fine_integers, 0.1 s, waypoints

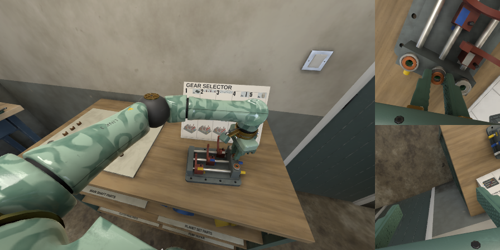R 516 -368 481, 0 0 -100, 0 100 0, 110. L 490 -41 98, 0 0 -100, 85 52 0, 19. Base. Camera 137 30 525, 70 27 -66, 36 -93 0
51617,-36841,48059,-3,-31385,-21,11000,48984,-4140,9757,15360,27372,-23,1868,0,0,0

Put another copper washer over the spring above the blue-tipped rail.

51603,-36797,48075,-6,-31413,-3,11000,49009,-4204,9446,15521,27361,0,49,25,-55,9
